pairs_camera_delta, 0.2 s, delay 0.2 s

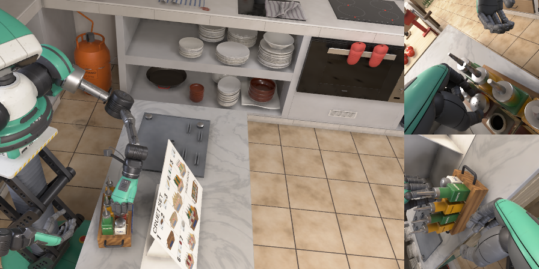R -455 280 1285, 30 -55 78, 56 76 32, 30, tips 15 24 125, 21 69 125, 4 69 125, -12 70 122, -28 72 109. L -287 264 1354, -8 74 67, 33 -61 72, 15, tips 15 -25 125, 15 -67 125, 6 -43 75, -10 -40 66, -21 -39 60. Base. Camera 1232, 9 -75 -66

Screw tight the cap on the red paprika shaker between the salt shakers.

R: position x=+1 y=+0 z=+0 grip=+1 thumb thumb_x=+0 thumb_y=+0 thumb_z=+0 middle middle_x=+0 middle_y=+0 middle_z=+0 ring ring_x=+0 ring_y=+0 ring_z=+0 little little_x=+0 little_y=-1 little_z=+0 | L: position x=+2 y=-6 z=-6 rotation rx=+2.5 ry=-21.7 rz=-18.8 grip=-1 thumb thumb_x=-1 thumb_y=+0 thumb_z=+0 index index_x=+0 index_y=-2 index_z=+0 middle middle_x=+0 middle_y=+0 middle_z=+0 ring ring_x=+0 ring_y=+0 ring_z=+0 little little_x=+0 little_y=+0 little_z=+0 | base forward=+0 left=+0 turn_left=+0.0
